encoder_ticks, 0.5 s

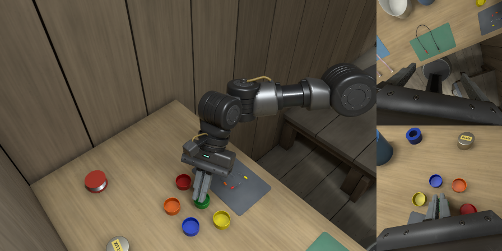R joints 70 -2 20 23 -47 -73 -22, 783 -126 872, 27 49 -83, 87 -49 0, 5. L joints 151 -1 -136 107 -29 47 -162, 454 57 1092, 0 0 -100, 0 -100 0, 110. Torso joints 665. Camera 806 268 1531, -1 -69 -73, -100 7 -5
2840,2029,2280,2314,1517,1212,1800,5,3762,2042,502,3265,1715,2581,206,110,665

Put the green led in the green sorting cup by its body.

2836,2037,2272,2285,1547,1236,1759,11,3762,2042,502,3265,1715,2581,206,110,665
